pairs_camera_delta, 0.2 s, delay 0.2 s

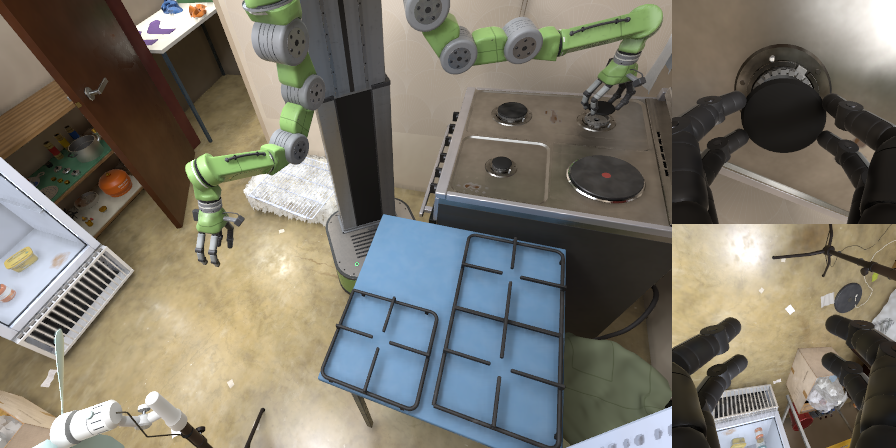R -342 82 1012, -6 84 54, -17 53 -83, 69, tips 18 -43 147, 18 42 147, -18 42 147, -18 -42 147. L 861 -381 1128, 16 62 77, -98 21 3, 62, tips 18 39 146, 18 -39 147, -18 -40 146, -18 39 146. Base. Camera 1659, -16 -62 -76

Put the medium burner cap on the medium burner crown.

R: position x=+0 y=+0 z=+0 rotation rx=-0.1 ry=+0.0 rz=+0.0 grip=+1 thumb thumb_x=+0 thumb_y=-1 thumb_z=-1 index index_x=+0 index_y=+0 index_z=+0 middle middle_x=+0 middle_y=+0 middle_z=+0 ring ring_x=+0 ring_y=+0 ring_z=+0 | L: position x=+5 y=+17 z=+18 rotation rx=-0.3 ry=+0.2 rz=+0.5 grip=-14 thumb thumb_x=+0 thumb_y=-8 thumb_z=-1 index index_x=+0 index_y=+14 index_z=-2 middle middle_x=+0 middle_y=+14 middle_z=-2 ring ring_x=+0 ring_y=-14 ring_z=-2 | base forward=+0 left=+0 turn_left=+0.0
